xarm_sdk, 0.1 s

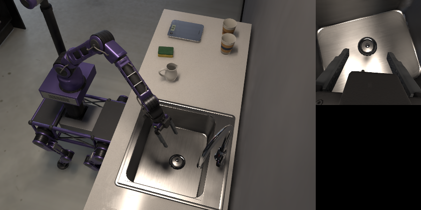R 660 -231 208, 47 -17 -87, -34 -94 0, 80. Camera 776 -946 1533, -14 55 -82, 97 26 1
arm.set_servo_cartesian([660.0, -230.6, 208.2, -179.9, -29.7, -20.1])
arm.set_gripper_position(847)

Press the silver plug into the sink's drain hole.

finish()
